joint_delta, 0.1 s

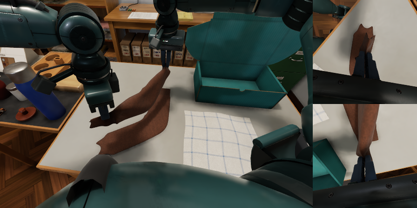R joints 112 39 -110 90 99 -83 -101, 528 -221 159, 12 -8 -99, 52 86 -1, 4. L joints 115 16 -103 109 111 -84 2, 360 27 159, 0 11 -99, 100 8 1, 4. Torso joints 345. Base. Head -20 49. Camera 103 -27 450, 62 -23 -75, -34 -94 0

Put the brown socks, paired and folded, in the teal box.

R524580498592537473503502 L515493530584516545597502 B500500500
